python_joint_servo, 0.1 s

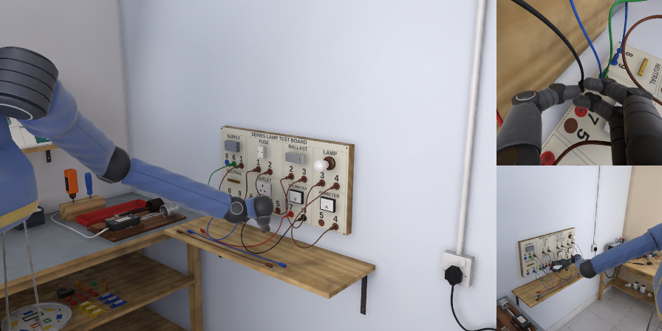R joints 59 -14 99 78 -26 -82 -105, 972 -492 916, 84 32 -43, 25 48 84, 0, tips 0 -9 159, 15 16 162, -15 0 158. Torso joints 887. Base. Camera -831 -1059 1577, 92 31 -24, 32 -95 -1
arm.servo_j([1.025, -0.246, 1.725, 1.358, -0.450, -1.430, -1.837])
arm.gripper.move(0.000)
arm.move_thumb(0.000, -0.009, 0.159)
arm.move_index(0.015, 0.016, 0.162)
arm.move_middle(-0.015, 0.000, 0.158)
torso.move(0.887)
base.move(0.000, 0.000, 0.000)

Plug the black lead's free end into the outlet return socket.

arm.servo_j([1.108, -0.192, 1.913, 1.304, -0.497, -1.505, -1.849])
arm.move_thumb(0.000, 0.008, 0.146)
arm.move_index(0.015, -0.004, 0.151)
arm.move_middle(-0.015, -0.009, 0.152)
